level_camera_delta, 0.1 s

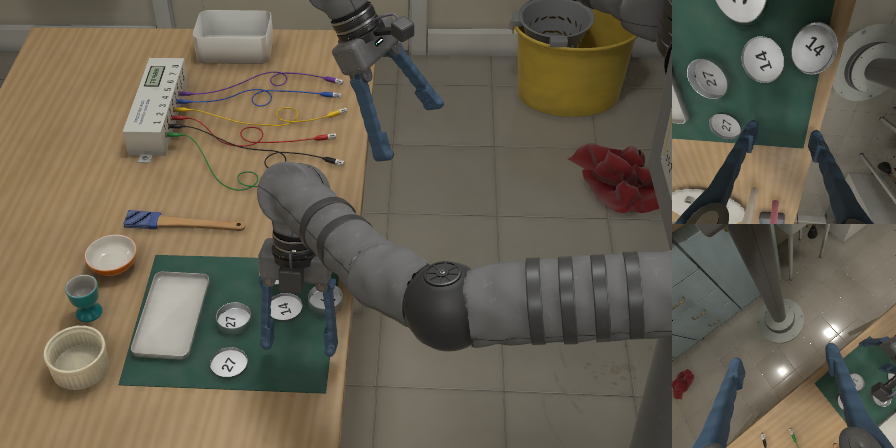R 62 975 1214, 41 87 -28, -57 0 -82, 124. L -108 1194 998, -4 98 -21, 98 0 -17, 79. Camera 1238, -3 69 72, 100 4 0

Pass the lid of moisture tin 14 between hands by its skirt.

R500500500 L493500522500500500489
